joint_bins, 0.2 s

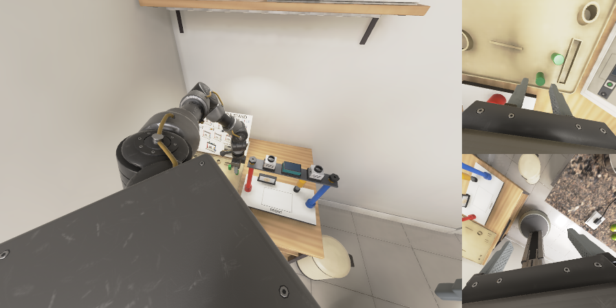R joints 129 28 -92 136 -74 36 -157, 351 -160 536, 0 0 -100, 0 -100 0, 110. L joints 71 58 -122 82 -41 -4 67, 419 515 68, 0 0 -100, 74 67 0, 43. Torso joints 915. Base. Head 58 49. Camera 92 67 828, 35 56 -75, 85 -53 0

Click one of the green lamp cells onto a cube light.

125 127 126 130 129 124 129 255 114 118 128 108 139 134 125 100 133 128 128 128 128 128
